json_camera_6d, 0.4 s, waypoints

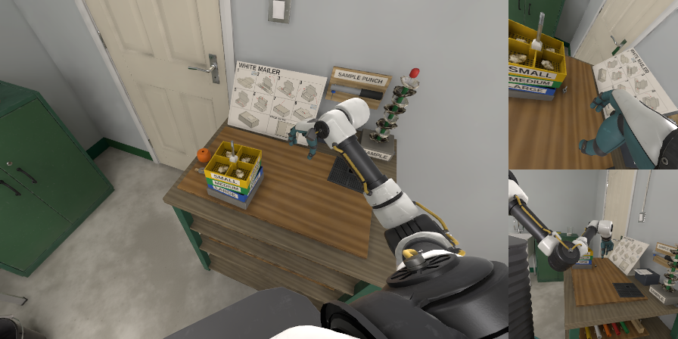R 157 -69 756, -2 63 77, -57 -64 51, 65, tips 15 7 124, 24 87 125, 6 87 125, -10 40 66, -22 39 60. Base. Head -24 49. Camera 694, 0 -65 -76
{"arm": {"position": [0.157, -0.069, 0.756], "rotation": [-0.821, 0.431, -0.374, -0.570, -0.644, 0.510], "gripper": 0.065, "thumb": [0.015, 0.007, 0.124], "index": [0.024, 0.087, 0.125], "middle": [0.006, 0.087, 0.125], "ring": [-0.010, 0.040, 0.066], "little": [-0.022, 0.039, 0.060]}, "base": [0.000, 0.000, 0.000], "head": [-0.419, 0.854]}

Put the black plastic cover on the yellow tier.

{"arm": {"position": [0.238, -0.051, 0.785], "rotation": [-0.997, 0.060, -0.048, -0.077, -0.769, 0.635], "gripper": 0.066, "thumb": [0.015, 0.007, 0.124], "index": [0.024, 0.087, 0.125], "middle": [0.006, 0.087, 0.125], "ring": [-0.010, 0.041, 0.065], "little": [-0.021, 0.039, 0.059]}, "base": [0.000, 0.000, 0.000], "head": [-0.418, 0.854]}
